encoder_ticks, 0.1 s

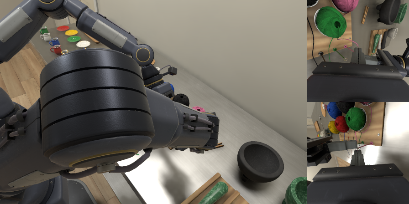R joints 35 32 15 101 23 51 -34, 471 -233 94, 16 68 -71, -3 -72 -69, 0. L joints -18 65 24 72 -2 36 23, 502 -224 101, -3 -67 -74, -9 -74 67, 1. Torso joints 505. Camera 158 -535 609, 48 55 -68, 77 -64 3
2447,2412,2219,3193,2307,2623,1663,0,1846,2788,2321,2871,2022,2456,2306,1,505

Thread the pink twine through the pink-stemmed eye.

2447,2412,2219,3193,2307,2623,1663,2,1846,2788,2321,2871,2022,2456,2306,15,505
